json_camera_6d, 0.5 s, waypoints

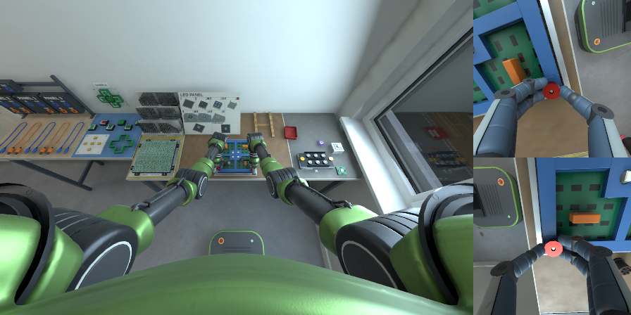R 102 72 1014, 0 49 87, -6 -87 49, 17, tips 0 -17 144, 12 17 146, -12 17 146. L -118 70 1015, 1 49 87, -39 80 -45, 18, tips 0 19 145, 12 -15 146, -12 -17 146. Base. Head 0 60. Camera 1815, 0 -50 -87
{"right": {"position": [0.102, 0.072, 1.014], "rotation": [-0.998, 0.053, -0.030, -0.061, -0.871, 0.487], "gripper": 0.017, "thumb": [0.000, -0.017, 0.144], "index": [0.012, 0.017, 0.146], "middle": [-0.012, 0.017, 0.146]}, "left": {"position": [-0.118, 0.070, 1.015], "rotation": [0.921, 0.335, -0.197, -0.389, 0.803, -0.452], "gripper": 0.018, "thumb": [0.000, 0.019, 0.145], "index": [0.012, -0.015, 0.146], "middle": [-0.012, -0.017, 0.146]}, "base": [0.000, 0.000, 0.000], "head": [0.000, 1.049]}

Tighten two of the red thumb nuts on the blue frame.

{"right": {"position": [0.102, 0.072, 1.014], "rotation": [-0.961, -0.242, 0.131, 0.275, -0.833, 0.480], "gripper": 0.003, "thumb": [0.000, -0.005, 0.139], "index": [0.012, 0.008, 0.143], "middle": [-0.012, 0.007, 0.142]}, "left": {"position": [-0.120, 0.067, 1.014], "rotation": [0.733, 0.593, -0.334, -0.680, 0.635, -0.366], "gripper": 0.004, "thumb": [0.000, 0.005, 0.140], "index": [0.012, -0.006, 0.143], "middle": [-0.012, -0.007, 0.143]}, "base": [0.000, 0.000, 0.000], "head": [-0.001, 1.049]}
